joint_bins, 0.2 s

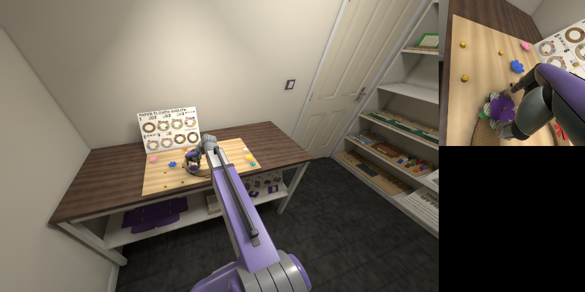R joints 5 94 90 30 -72 -53, 678 48 81, -4 2 -100, 70 71 -1, 33, tips 15 11 122, 15 83 123, 6 36 86, -8 31 78, -18 32 70. Torso joints 593. Base. Camera 36 138 735, 72 -30 -62, -38 -92 0

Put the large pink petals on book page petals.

121 132 137 122 131 144 91 128 128 128 128 128 128 128 128 128 127 128 129 128 128 128 128 128 128 128
